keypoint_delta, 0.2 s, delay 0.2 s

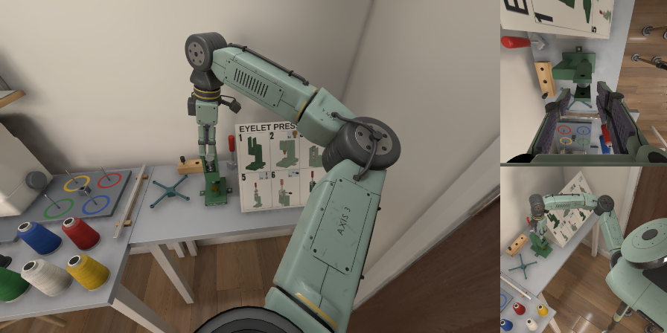R -126 340 485, -14 99 2, 13 4 -99, 45. Base. Camera 584, 0 66 75, 100 0 0

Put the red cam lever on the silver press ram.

R491473510516499510529504513 B500500500
